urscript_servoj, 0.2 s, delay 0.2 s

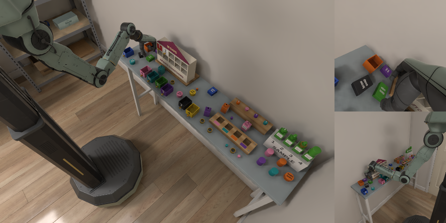R joints -22 20 90 -18 -77 17, 671 187 66, 0 -13 -99, 100 3 0, 40, tips 19 15 149, 20 96 150, 8 52 89, -13 48 80. Torso joints 689. Base. Camera 72 -767 1008, 34 44 -83, 77 -63 -2
servoj([-0.3925, 0.3458, 1.5769, -0.3215, -1.3499, 0.2924])
rq_move(167)
set_thumb([0.019, 0.015, 0.149])
set_index([0.020, 0.096, 0.150])
set_middle([0.008, 0.052, 0.089])
set_ring([-0.013, 0.048, 0.080])
set_torso([0.689])
set_base([0.000, 0.000, 0.0000])

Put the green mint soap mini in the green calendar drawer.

servoj([-0.3924, 0.3437, 1.5671, -0.3226, -1.3376, 0.2945])
rq_move(166)
set_base([0.000, 0.000, -0.0002])
